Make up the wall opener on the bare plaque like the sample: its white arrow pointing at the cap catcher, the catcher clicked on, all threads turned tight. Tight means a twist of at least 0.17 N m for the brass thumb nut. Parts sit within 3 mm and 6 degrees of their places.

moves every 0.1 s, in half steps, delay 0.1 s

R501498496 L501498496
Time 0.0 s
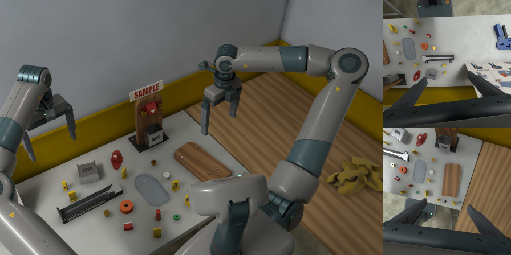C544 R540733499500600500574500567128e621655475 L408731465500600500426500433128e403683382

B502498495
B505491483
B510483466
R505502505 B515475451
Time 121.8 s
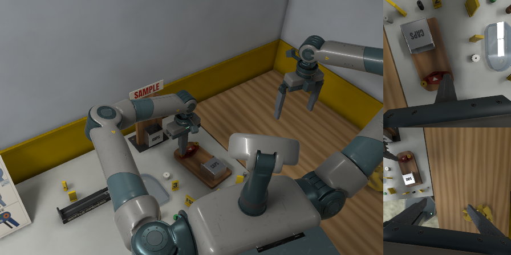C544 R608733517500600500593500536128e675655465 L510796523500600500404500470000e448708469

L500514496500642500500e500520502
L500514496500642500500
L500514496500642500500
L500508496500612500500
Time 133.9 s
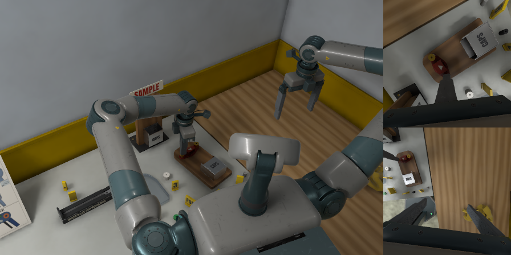C544 R608733517500600500593500536128e675655465 L511797523500600500499500400000e450704469

L496512498500644500500e496522500
L498512498500636500500e498524502
L498512500500596500500
L500512498500550500500
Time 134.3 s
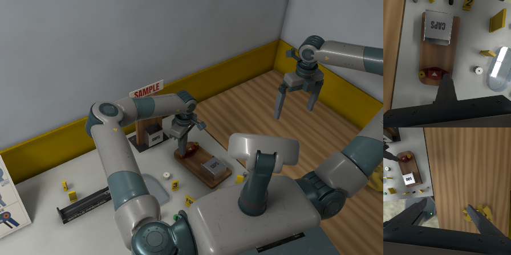C544 R608733517500600500593500536128e675655465 L510797523500600500437500423000e449706469

hold
hold
hold
L500500496
L500492496500494500500
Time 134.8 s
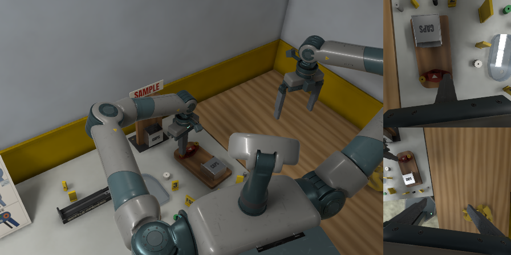C544 R608733517500600500593500536128e675655465 L510797524500600500431500427000e449706469

L500488496500458500500
L500488496502416500500
L500492496502384500500
L498498496500374500500e508486501
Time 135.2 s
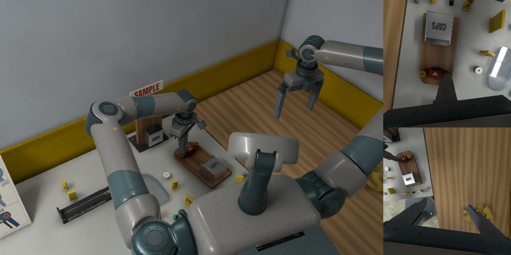C544 R608733517500600500593500536128e675655465 L510796523500600500465500406000e449704469

L498498498500370498500
L498498498500370500500
L500498498500370500500
L500498498502372500527
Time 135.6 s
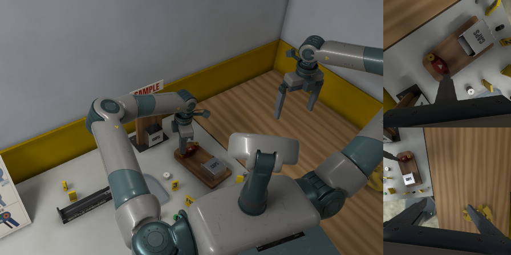C544 R608733517500600500593500536128e675655465 L510796523500600500542500409000e450701469

L497498494502370500500e510478501
L497500490500378500500
L497506490500414500500
L497512494
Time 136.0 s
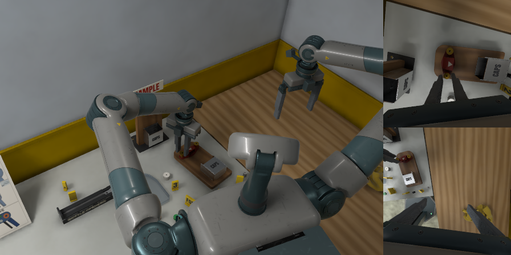C544 R608733517500600500593500536128e675655465 L510796522500600500591500459027e451697469

L500516496
L500516498500498500500
L500510498
hold
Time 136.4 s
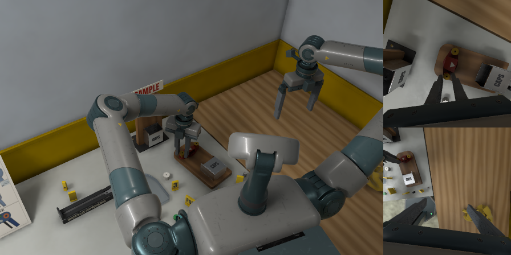C544 R608733517500600500593500536128e675655465 L510799522500600500593500464027e452699469

hold
hold
L500498496500500500473
hold
hold
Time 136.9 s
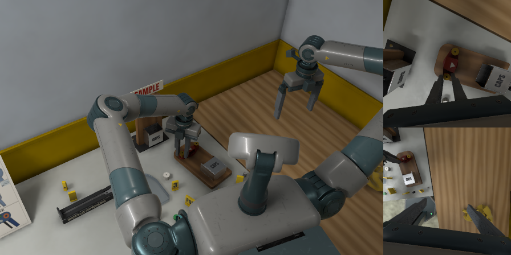C544 R608733517500600500593500536128e675655465 L510799522500600500593500464020e452699469

hold
L500502498
L498506498502500498500
L498508498502514498500
L498508498502536500500
L496508498500558500500
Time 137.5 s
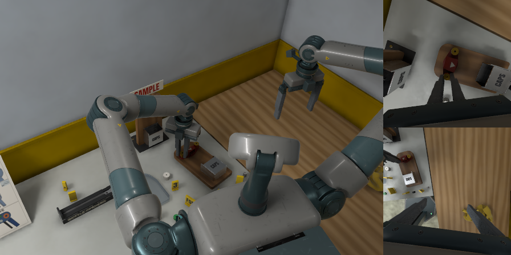C544 R608733517500600500593500536128e675655465 L510799522500600501591500458020e451699469

L496508500500570500500
L496508500500574500500
L496508500500576500500
L498508500500562500500
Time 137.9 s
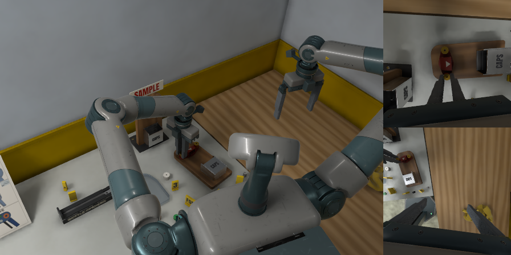C544 R608733517500600500593500536128e675655465 L510799523500600500562500421020e450702469

L498508498500540500500
hold
hold
hold
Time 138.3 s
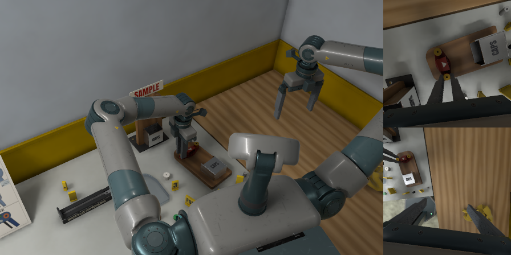C544 R608733517500600500593500536128e675655465 L510799523500600500553500415020e449703469

L498504496
L498500496500504500510
L498498496500504500507
hold
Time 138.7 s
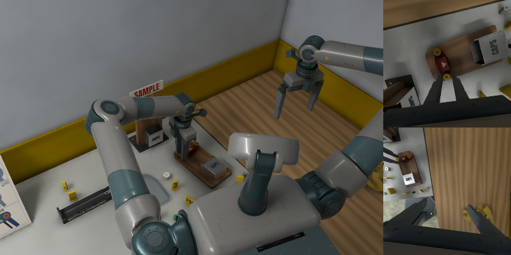C544 R608733517500600500593500536128e675655465 L509799523500600500552500415027e449703469

L500494498
hold
hold
hold
hold
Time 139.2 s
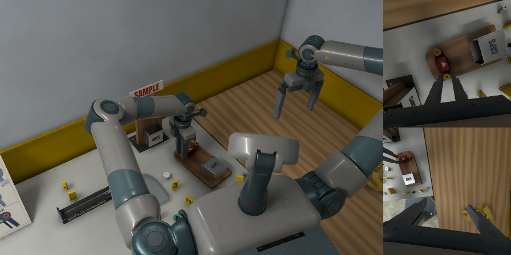C544 R608733517500600500593500536128e675655465 L510799523500600500552500414027e449703469

hold
L498478496
L498456496e504472498
L499424494
L499402488
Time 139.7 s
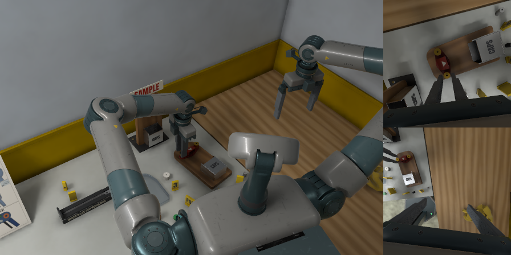C544 R608733517500600500593500536128e675655465 L509793523500600500552500414027e449698468

L497392472
L495394458500500502540
L494408448500500502540
L493426444498500500540
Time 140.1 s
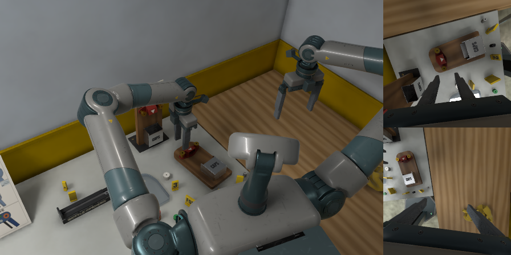C544 R608733517500600500593500536128e675655465 L509775517500600501552501414067e445686463

L494448452498500500533
L494468464
L498484480
hold
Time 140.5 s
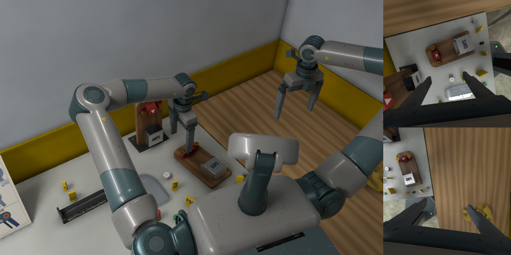C544 R608733517500600500593500536128e675655465 L508768511500600501552501414100e442681460

hold
hold
L498498496
hold
hold
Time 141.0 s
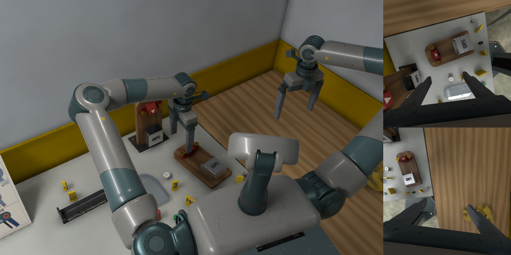C544 R608733517500600500593500536128e675655465 L508768510500600500552500414100e442681460

hold
hold
hold
hold
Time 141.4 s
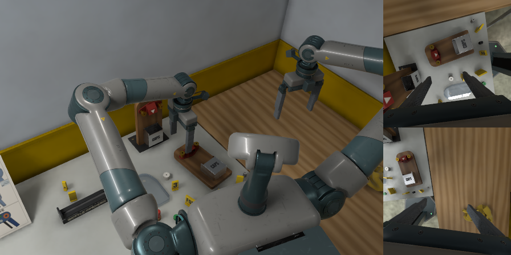C544 R608733517500600500593500536128e675655465 L508768510500600500552500414100e442681460

hold
hold
hold
hold
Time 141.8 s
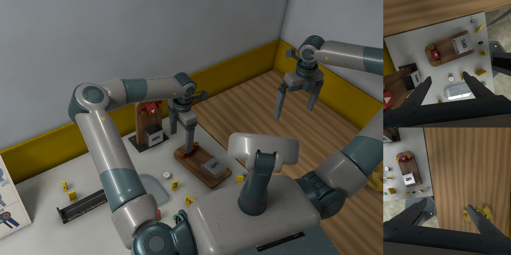C544 R608733517500600500593500536128e675655465 L508768510500600500552500414100e442681460

done
